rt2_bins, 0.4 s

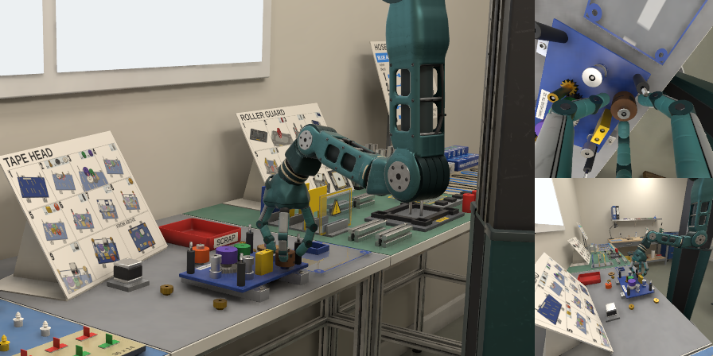R 287 -203 918, 0 0 -100, -84 54 0, 48, tips 0 -33 153, 28 16 152, -28 16 152. Base. Camera 201 1552 1401, 7 -98 -19, -100 -8 3

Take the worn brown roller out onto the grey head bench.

0 128 128 128 128 128 128 218 128 136 127 122 124 127 134 124 127 128 128 128
